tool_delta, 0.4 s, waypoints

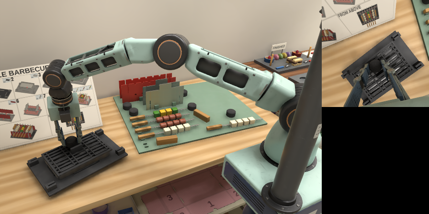R -316 641 814, -5 99 16, 95 0 32, 40. Base. Camera 1575, 1 53 85, 100 -1 0

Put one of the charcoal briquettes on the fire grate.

R498500508500500500510 B500500500
